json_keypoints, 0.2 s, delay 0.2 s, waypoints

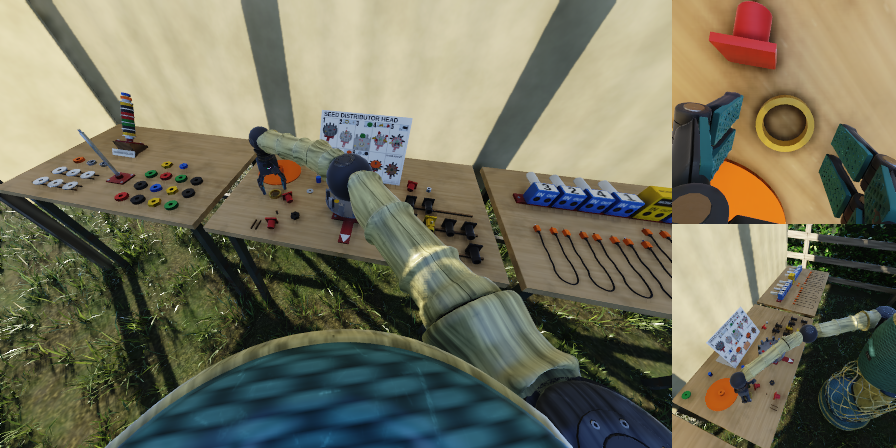R 966 168 847, 0 0 -100, -26 97 0, 80. Base. Head -7 48. Camera 129 -10 1493, 66 -9 -74, -13 -99 0
{"arm": {"points": [966.2, 168.2, 967.5, 978.7, 119.6, 847.6, 952.9, 216.1, 847.4]}, "base": [0.0, 0.0, 0.000], "head": [-0.129, 0.838]}

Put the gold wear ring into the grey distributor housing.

{"arm": {"points": [966.0, 167.4, 953.3, 978.2, 119.5, 833.2, 952.9, 216.1, 833.5]}, "base": [-0.6, 0.0, 0.000]}
